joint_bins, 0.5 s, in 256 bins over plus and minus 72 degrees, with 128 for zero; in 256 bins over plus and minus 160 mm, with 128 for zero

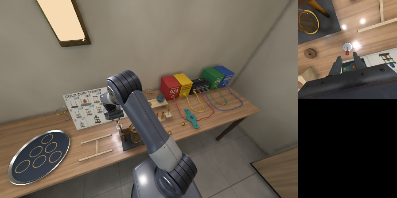R joints -26 52 76 0 52 26, 521 230 121, -1 -1 -100, 0 100 -1, 37. Torso joints 536. Base. Camera 18 129 803, 66 -22 -72, -31 -95 0

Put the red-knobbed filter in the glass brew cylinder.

128 134 128 129 122 127 58 128 128 128 128
